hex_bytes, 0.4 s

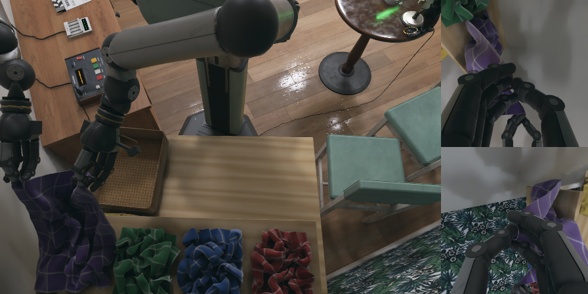R -492 671 204, -5 44 -89, 2 90 44, 0, tips 0 -5 146, 23 -1 145, 0 12 149, -23 -5 144. L -329 669 190, -42 45 -79, -22 -89 -39, 0, tips 0 4 144, 23 -7 145, 0 -10 149, -23 5 144. Base. Camera 2008, -2 93 38, 100 3 0

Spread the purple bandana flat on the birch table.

7FB7FD82A800800800FFF80080080080080080080080080080080080081780382780B80580AFFF80080080080080080080080080080080080073F7C3808
